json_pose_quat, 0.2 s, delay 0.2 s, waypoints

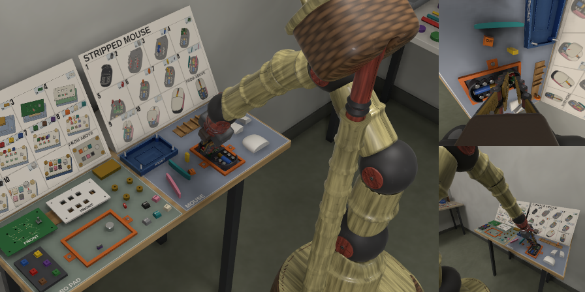R 598 21 41, 46 -19 -86, 88 16 44, 15. Base. Camera -556 874 1327, 59 -46 -67, -57 -82 6
{"arm": {"position": [0.598, 0.021, 0.041], "rotation": [0.246, 0.644, 0.719, 0.086], "gripper": 0.015}, "base": [0.000, 0.000, 0.000]}

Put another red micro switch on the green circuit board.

{"arm": {"position": [0.590, 0.060, 0.075], "rotation": [0.242, 0.644, 0.721, 0.082], "gripper": 0.020}}
